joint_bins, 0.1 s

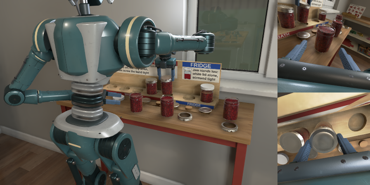R joints 82 32 -92 92 -104 80 -119, 516 -130 133, 13 0 -99, 0 -100 0, 70. L joints -33 32 -22 125 97 -26 90, 262 43 74, 48 -86 -18, -87 -49 -1, 88. Torso joints 475. Base. Camera -656 -590 531, 82 45 -36, 47 -88 -5

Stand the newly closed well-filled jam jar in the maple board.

127 128 128 128 127 127 128 142 128 128 128 128 128 128 128 205 128 128 128 128
